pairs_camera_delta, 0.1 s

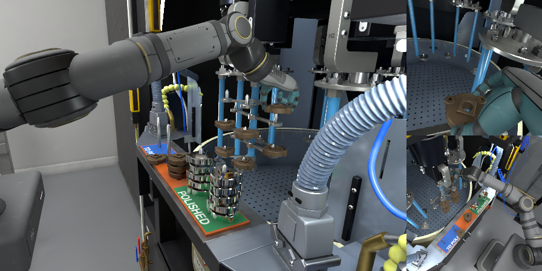R 177 -67 615, 11 65 75, 97 8 -22, 32, tips 13 8 105, 13 67 105, 6 38 53. Base. Camera 1163, 1 -96 -29

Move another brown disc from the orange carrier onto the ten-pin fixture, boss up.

position x=+0 y=+16 z=+8 rotation rx=+0.0 ry=+0.1 rz=-0.2 grip=-15 thumb thumb_x=+1 thumb_y=+21 thumb_z=-3 index index_x=+2 index_y=-20 index_z=-4 middle middle_x=+0 middle_y=+0 middle_z=+0 | base forward=+0 left=+0 turn_left=+0.0
